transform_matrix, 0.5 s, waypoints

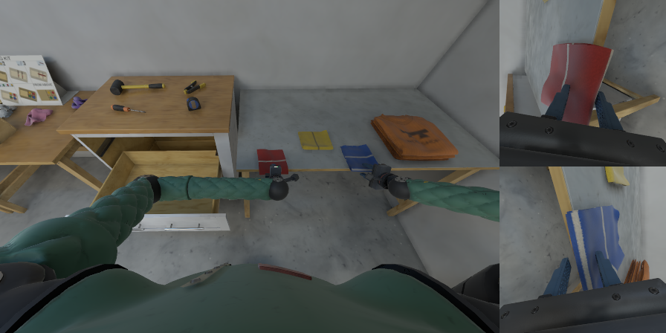R 628 -584 800, 82 6 -56, 56 0 83, 42. L 624 -124 801, 83 -6 -56, -56 0 -83, 43. Base. Head 0 53. Camera 134 -7 1486, 60 0 -80, 0 -100 0
right matrix: -0.053 0.564 0.824 0.628 0.998 0.002 0.063 -0.584 0.034 0.826 -0.563 0.800; gripper: 0.042
left matrix: -0.051 -0.563 0.825 0.624 -0.998 -0.002 -0.063 -0.124 0.037 -0.827 -0.561 0.801; gripper: 0.043
base: 0.000 0.000 0.000
head: 0.000 0.919

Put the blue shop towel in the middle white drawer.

right matrix: -0.054 0.572 0.818 0.627 0.998 0.003 0.064 -0.584 0.034 0.820 -0.571 0.809; gripper: 0.015
left matrix: -0.051 -0.577 0.815 0.623 -0.998 -0.005 -0.066 -0.124 0.042 -0.817 -0.575 0.810; gripper: 0.015
head: -0.001 0.919
